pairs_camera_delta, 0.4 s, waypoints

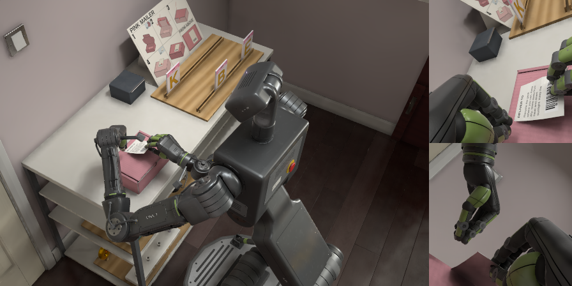R -245 14 1765, -76 -8 64, -38 -76 -54, 0, tips 15 40 123, 20 51 125, 4 51 125, -12 47 121, -28 49 110. L -339 14 1748, -2 58 81, 6 81 -58, 0, tips 14 -40 124, 21 -49 125, 4 -49 125, -13 -51 122, -27 -53 109. Base. Camera 2221, 4 -66 -75

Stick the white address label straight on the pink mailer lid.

R: position x=+2 y=+9 z=+6 rotation rx=+0.8 ry=-1.4 rz=+1.5 thumb thumb_x=+1 thumb_y=+8 thumb_z=-3 index index_x=+0 index_y=-7 index_z=-3 middle middle_x=-1 middle_y=-3 middle_z=-1 ring ring_x=+0 ring_y=+0 ring_z=+1 little little_x=+0 little_y=+0 little_z=+0 | L: position x=+25 y=-16 z=+47 rotation rx=+0.6 ry=+14.5 rz=+12.0 thumb thumb_x=+0 thumb_y=-4 thumb_z=-1 index index_x=+0 index_y=-1 index_z=+0 middle middle_x=+0 middle_y=+0 middle_z=+0 ring ring_x=+0 ring_y=+0 ring_z=+0 little little_x=+0 little_y=+0 little_z=+0 | base forward=+0 left=+0 turn_left=+0.0
